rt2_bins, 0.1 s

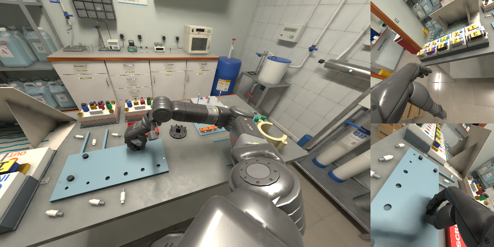R 447 -195 32, 2 2 -100, 71 70 3, 12, tips 15 32 125, 24 58 126, 6 60 125, -10 41 66, -21 39 60. L 260 523 329, 0 0 -100, -100 0 0, 96, tips 15 12 123, 21 -106 124, 4 -106 125, -13 -107 122, -28 -104 102. Base. Head -48 38. Camera 99 -63 473, 46 -59 -66, -74 -67 8

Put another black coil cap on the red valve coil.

0 128 128 128 128 128 128 255 128 131 128 127 126 128 128 131 128 128 128 128 128 128 128 128 128 128 128 128 128 0 128 128 128 128 128 128 128 128 128 128 128 128 128 128 128 128 128 128 128 128
